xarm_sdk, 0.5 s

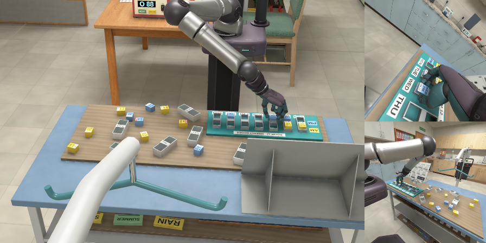R 423 209 53, -4 2 -100, -3 100 2, 28, tips 14 25 124, 24 68 125, 6 68 126, -10 43 56, -22 42 51. Base. Camera 1992 23 1037, -83 -10 -55, -11 99 0
arm.set_servo_cartesian([423.0, 209.1, 52.9, 178.7, -2.2, -178.2])
arm.set_gripper_position(247)
arm.move_thumb(14.5, 24.9, 124.2)
arm.move_index(23.6, 67.8, 125.4)
arm.move_middle(6.1, 68.0, 125.7)
arm.move_ring(-10.3, 42.7, 56.2)
arm.move_little(-22.1, 41.8, 51.1)
base.move(0.0, 0.0, 0.0)

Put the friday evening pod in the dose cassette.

arm.set_servo_cartesian([445.2, 182.6, 94.9, 178.6, -1.8, -180.3])
arm.set_gripper_position(343)
arm.move_thumb(14.5, 19.9, 124.2)
arm.move_index(23.6, 73.8, 125.4)
arm.move_middle(6.1, 74.0, 125.7)
arm.move_ring(-10.2, 40.8, 61.7)
arm.move_little(-21.0, 39.7, 57.3)
base.move(0.0, 0.1, 0.0)
